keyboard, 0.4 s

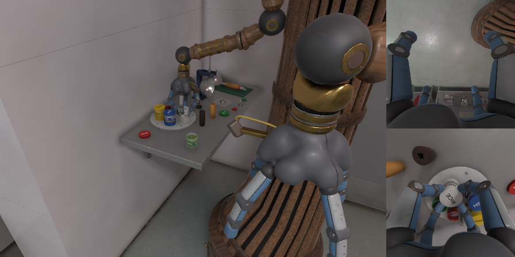R -55 653 1258, -3 100 1, -99 -3 14, 55, tips 0 -36 179, 37 0 178, 0 39 178, -37 0 178. L 164 372 322, 0 100 0, -33 0 95, 195, tips 0 110 179, 110 0 179, 0 -110 179, -110 0 179. Base. Camera 733, 0 53 85, 100 1 0

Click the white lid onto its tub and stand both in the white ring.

R> d1 r11 z6 thumb 0 -4 0 index 3 0 1 middle 0 3 1 ring -3 0 0
